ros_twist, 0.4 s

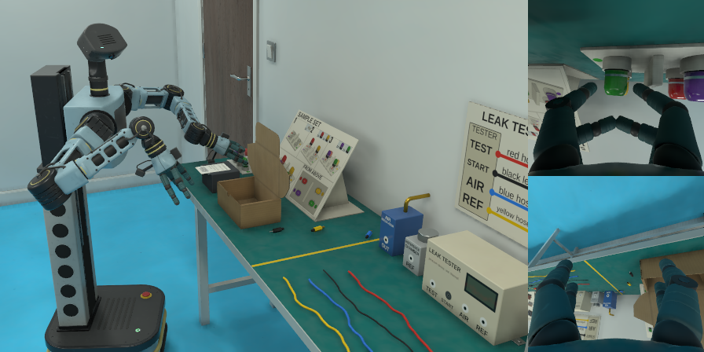R 363 -422 168, 51 -9 -86, 3 100 -9, 112, tips 19 -66 131, 19 66 131, -19 66 131, -19 -66 131. L 559 188 65, 88 11 -46, -16 99 -6, 48, tips 19 30 131, 19 -34 134, -19 -7 108, -19 7 108. Base. Camera 503 -2026 831, 6 93 -36, 100 -6 1

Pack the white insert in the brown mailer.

right_twist: {linear: {x: 0.000, y: 0.001, z: 0.001}, angular: {x: 0.00, y: 0.00, z: 0.00}}
right_gripper: {position: 0.112}
right_thumb: {thumb_x: 0.000, thumb_y: 0.000, thumb_z: 0.000}
right_index: {index_x: 0.000, index_y: 0.000, index_z: 0.000}
right_middle: {middle_x: 0.000, middle_y: 0.000, middle_z: 0.000}
right_ring: {ring_x: 0.000, ring_y: 0.000, ring_z: 0.000}
left_twist: {linear: {x: 0.050, y: 0.033, z: 0.118}, angular: {x: -0.08, y: 0.46, z: 0.54}}
left_gripper: {position: 0.049}
left_thumb: {thumb_x: 0.000, thumb_y: 0.000, thumb_z: 0.000}
left_index: {index_x: 0.000, index_y: -0.001, index_z: -0.005}
left_middle: {middle_x: 0.000, middle_y: 0.000, middle_z: 0.000}
left_ring: {ring_x: 0.000, ring_y: 0.000, ring_z: 0.000}
cmd_vel: {linear: {x: 0.000, y: 0.000}, angular: {z: 0.000}}
